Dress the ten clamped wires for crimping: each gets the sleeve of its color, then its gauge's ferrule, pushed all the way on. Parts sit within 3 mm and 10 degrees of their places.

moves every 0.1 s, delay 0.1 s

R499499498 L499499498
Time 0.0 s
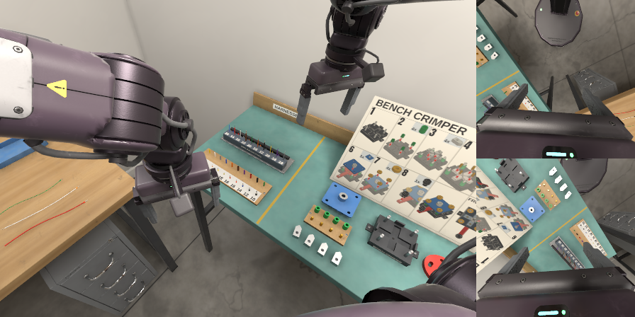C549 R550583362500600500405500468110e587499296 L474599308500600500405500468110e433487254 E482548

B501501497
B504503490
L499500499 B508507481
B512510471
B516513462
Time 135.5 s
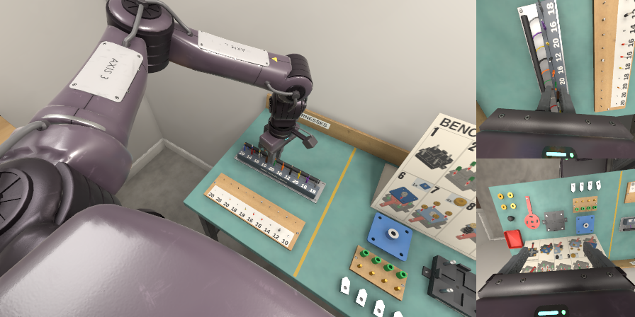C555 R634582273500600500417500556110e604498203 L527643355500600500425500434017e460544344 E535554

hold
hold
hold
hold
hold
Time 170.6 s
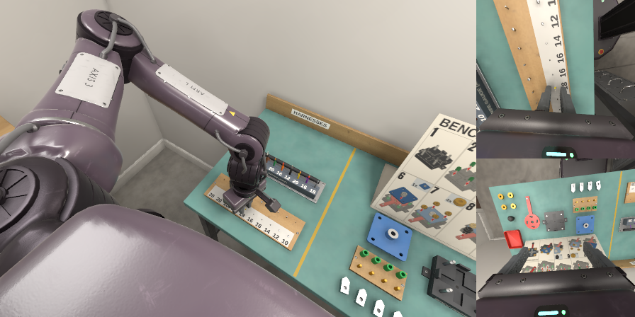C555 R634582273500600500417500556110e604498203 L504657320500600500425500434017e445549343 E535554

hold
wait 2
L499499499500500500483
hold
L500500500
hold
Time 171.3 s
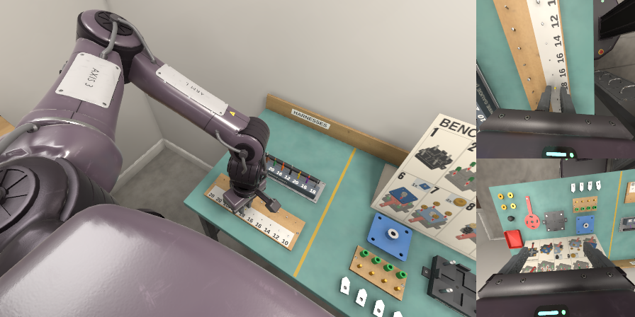C555 R634582273500600500417500556110e604498203 L504657320500600500425500434015e445549343 E535554

hold
hold
hold
hold
L499494499
L499486499e500491500
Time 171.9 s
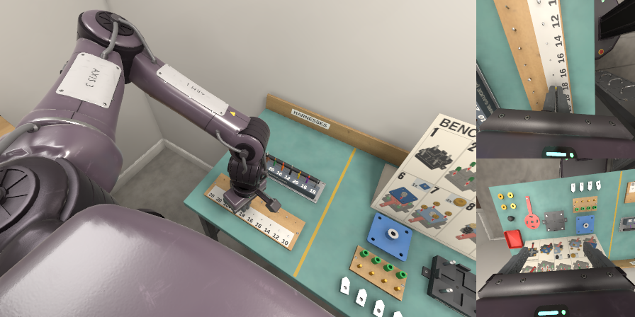C555 R634582273500600500417500556110e604498203 L504657320500600500425500434003e445549343 E535554

L500472500e496482499
L504459501
L517456505
L531462509
L544475512
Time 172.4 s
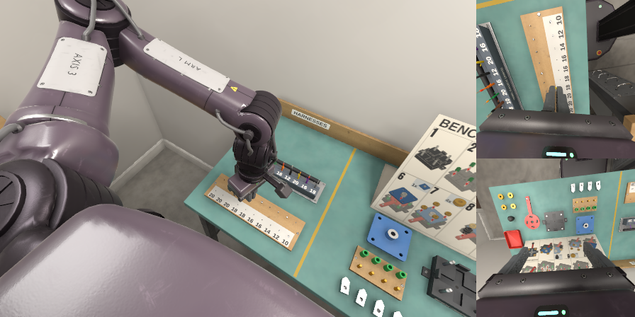C555 R634582273500600500417500556110e605498203 L510639322500600500425500434003e445541343 E535554

L551489514
L552497514
L552499514
L551499514
L549499514
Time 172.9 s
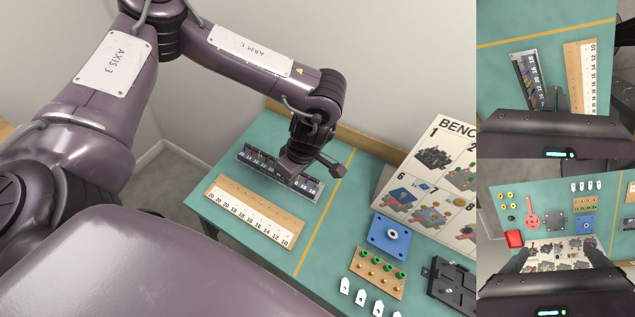C555 R634583273500600500417500556110e604498203 L537635330499600500425499434003e467538342 E535554

L543500512
L535500510
L520502506
L506504503
L499505501
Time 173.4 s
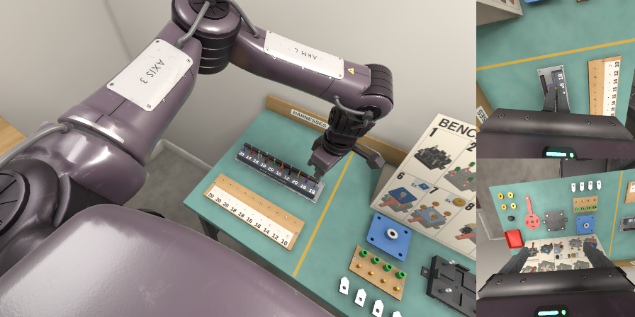C555 R633583272500600500417500556110e603498203 L556636335500600500425500434003e486539337 E535554

L498504500
L498504500
L499503500
hold
L499500499
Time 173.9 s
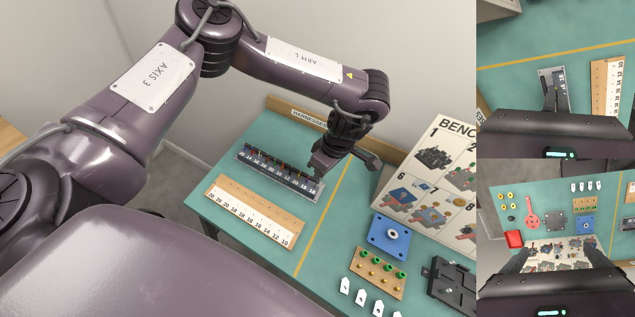C555 R634582272500600500417500556110e604498203 L556638335500600500425500434003e487541337 E535554

hold
hold
L498501499
L498503500
L498504500
L498504499
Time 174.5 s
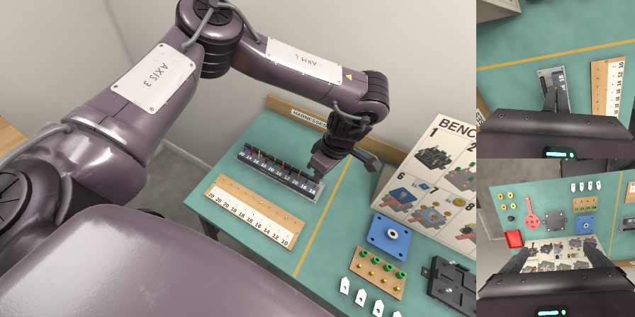C555 R633582273500600500417500556110e604498203 L556639335500600500425500434003e487541337 E535554

hold
L498500500
hold
hold
Re498504505 L499502500
L499505500
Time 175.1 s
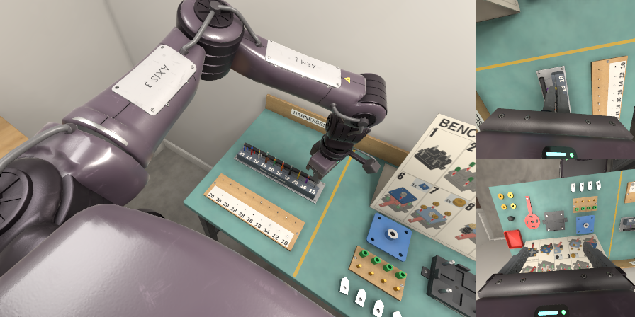C555 R633582273500600500417500556110e603498203 L556640335500600500425500434003e487543337 E535554

L498505499
L498504499
L498505499
L498504499
hold
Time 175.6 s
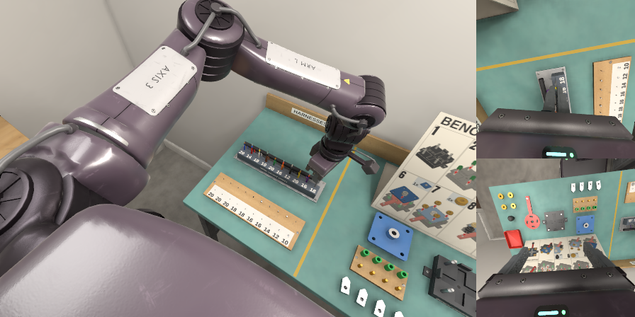C555 R633581272500600500417500556110e603497203 L556641335500600500425500434003e487543337 E535554

L498503499500500500514
hold
hold
hold
hold
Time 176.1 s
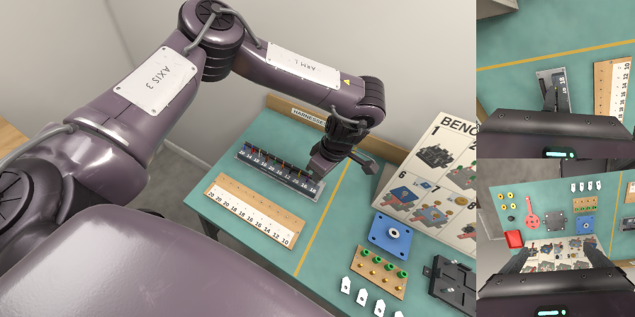C555 R634581273500600500417500556110e603497203 L556641335500600500425500434010e487543337 E535554

hold
hold
hold
L499499500
hold
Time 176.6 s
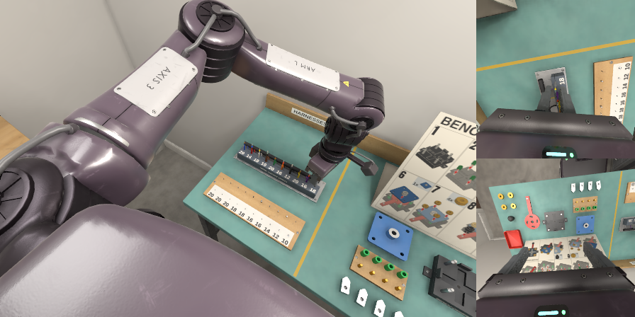C555 R633581272500600500417500556110e603497203 L556642335500600500425500434017e487543337 E535554

hold
L498497500
L498492499
L498481499
L498470499500500500540
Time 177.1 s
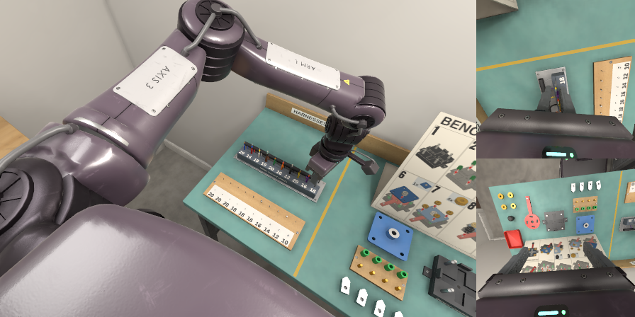C555 R633581272500600500417500556110e603497203 L556640335500600500425500434017e487541337 E535554

L495460495500500500540e496472497
L491456489500500500540e494461494
L485460479500500500540e488464495
L478467470500500500540e485470496
L474479465500500500540e484476497
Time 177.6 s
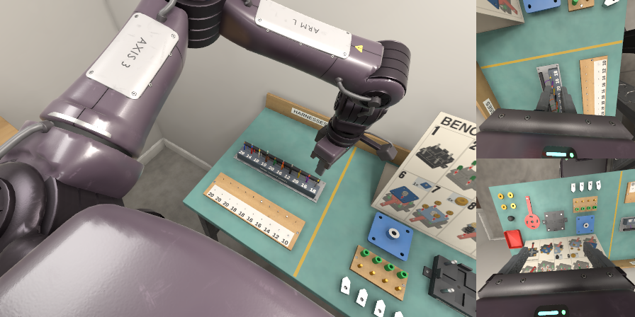C555 R633581272500600500417500556110e603497203 L552619328500600501425501434034e480523335 E535554

L473490463499500500540e487487499
L475497466499500501540
L480499472500500501540
L487500481500500500536
L493500490
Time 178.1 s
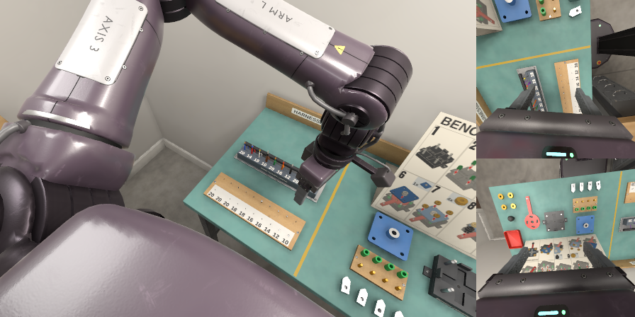C555 R634581273500600500417500556110e604497203 L541615312500600501425500434088e475520336 E535554

L496500496
hold
hold
hold
hold
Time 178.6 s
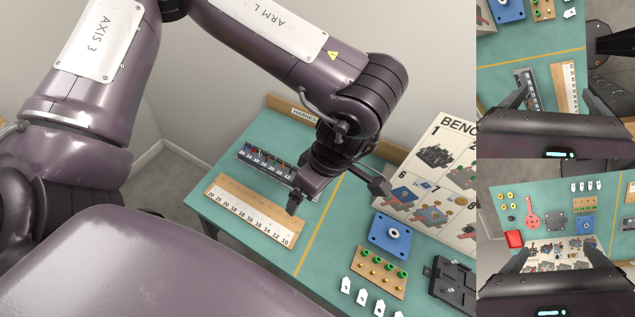C555 R634581273500600500417500556110e603497203 L539615310500600500425500434110e474520336 E535554

hold
hold
hold
hold
hold
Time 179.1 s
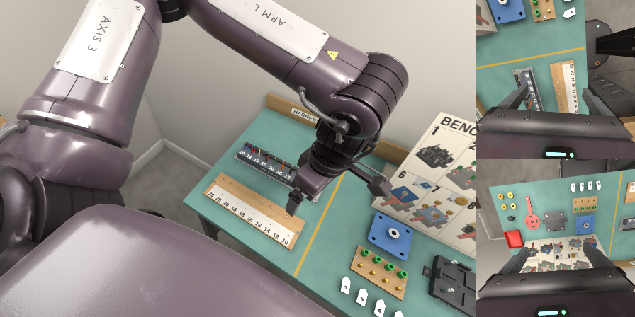C555 R634581273500600500417500556110e603497203 L539615310500600500425500434110e474520336 E535554

done
